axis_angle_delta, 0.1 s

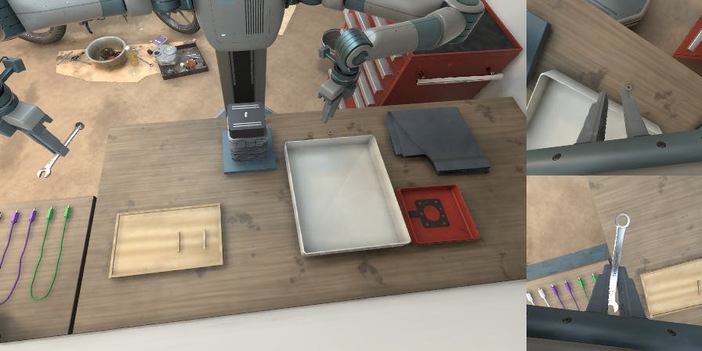R 558 -510 227, 0 0 -100, 42 91 0, 13. L 440 252 115, 0 0 -100, -62 79 0, 23. Base. Camera 973 -44 813, -43 7 -90, 12 99 2

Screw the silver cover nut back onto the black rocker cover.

right position: 0.0 0.0 0.0; gripper: 0.0
left position: -0.6 3.7 -4.9; rotation: 0.00 0.01 1.00 5.5
base: 0.0 0.0 0.0
